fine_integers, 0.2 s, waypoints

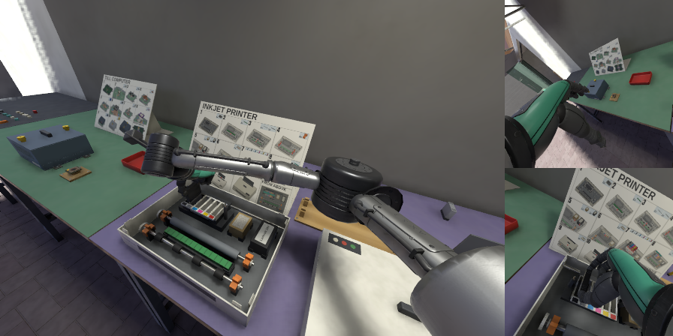R 604 -16 95, 23 14 -96, 69 -72 6, 30, tips 14 15 124, 15 74 125, 6 45 63, -10 43 56, -22 42 51. L 532 395 375, 34 1 -94, -94 -1 -34, 96, tips 15 12 123, 21 -106 124, 4 -106 125, -13 -107 122, -28 -104 102. Base. Camera 169 -30 440, 78 -30 -56, -32 -94 6
60441,-1574,9518,-28500,-11484,-4155,2953,1430,1515,12380,1495,7434,12541,609,4502,6299,-980,4285,5552,-2183,4190,5088,53153,39471,37482,-20444,20176,-3455,9600,1508,1201,12308,2107,-10569,12422,398,-10624,12529,-1252,-10687,12156,-2814,-10441,10220,0,0,0

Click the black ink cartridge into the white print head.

60451,-1637,9665,-28512,-11493,-4170,1449,1429,3379,12052,1720,5480,12117,610,4483,6318,-990,4308,5519,-2148,4189,5091,53175,39455,37466,-20444,20177,-3454,9600,1508,1201,12308,2107,-10569,12422,399,-10624,12529,-1252,-10687,12156,-2814,-10441,10220,-14,3,2
